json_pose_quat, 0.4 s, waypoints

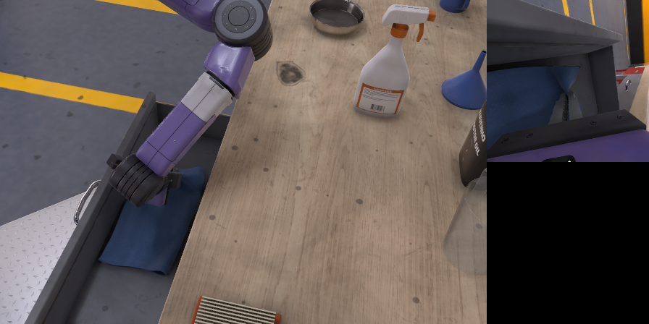R 310 -313 44, 50 50 -71, 50 50 71, 7. Camera -37 -1061 972, 40 55 -73, 84 -54 6
{"arm": {"position": [0.310, -0.313, 0.044], "rotation": [0.146, 0.352, 0.855, 0.352], "gripper": 0.007}}

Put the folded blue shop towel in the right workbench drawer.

{"arm": {"position": [0.314, -0.310, 0.035], "rotation": [0.147, 0.352, 0.854, 0.353], "gripper": 0.005}}
